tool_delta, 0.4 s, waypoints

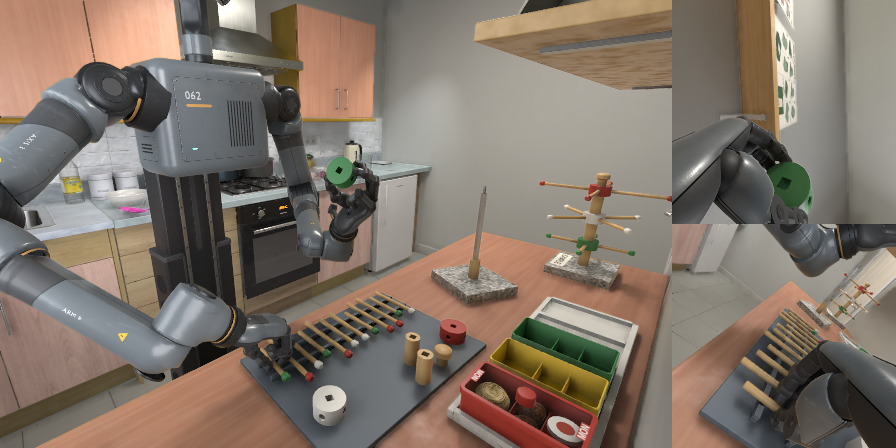R -121 443 544, 14 98 12, 74 -19 64, 2, tips 16 38 123, 24 57 125, 6 56 125, -13 41 61. L 17 107 670, -42 -76 -49, -91 34 25, 46, tips 17 -14 123, 26 -77 125, 6 -77 124, -14 -43 56. Base. Camera 474, 0 30 95, 100 0 0

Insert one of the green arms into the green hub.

R500502495500500500498t506537479i498480491m500481490r500501497 L500500500500500500485t505459487i498523495m500522493r500500500 B500500500
